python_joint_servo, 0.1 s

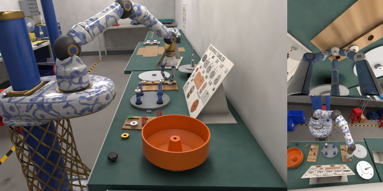R joints -48 59 -14 71 22 49 -87, 503 397 57, 0 10 -100, -41 91 9, 24, tips 0 -20 147, 17 10 147, -17 10 147. Torso joints 580. Base. Camera 454 -873 506, -9 91 -40, 100 7 -6
arm.servo_j([-0.837, 1.038, -0.243, 1.235, 0.379, 0.856, -1.522])
arm.gripper.move(0.024)
arm.move_thumb(0.000, -0.020, 0.147)
arm.move_index(0.017, 0.010, 0.147)
arm.move_middle(-0.017, 0.010, 0.147)
torso.move(0.580)
base.move(0.000, 0.000, 0.000)

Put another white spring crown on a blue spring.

arm.servo_j([-0.810, 1.043, -0.213, 1.257, 0.402, 0.811, -1.557])
arm.move_index(0.016, 0.009, 0.147)
